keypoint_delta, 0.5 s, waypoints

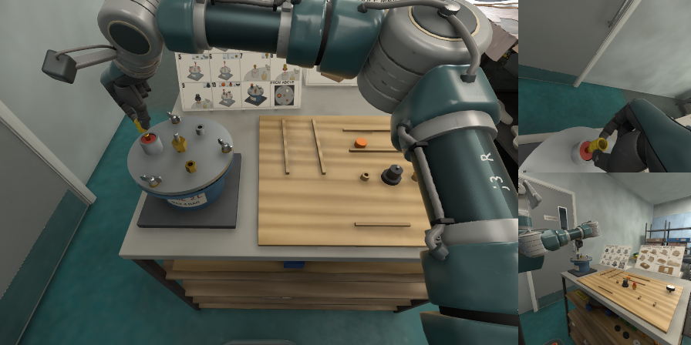R -235 306 372, 0 100 -1, -80 1 60, 7, tips 15 31 124, 16 61 125, 7 45 63, -10 43 55, -22 42 51. Base. Head 0 52. Camera 540, 0 79 62, 100 0 0

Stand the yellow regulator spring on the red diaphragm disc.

R502509498495499504505499496t501508498i501492498m500499501r500499500l500500500 B500500500
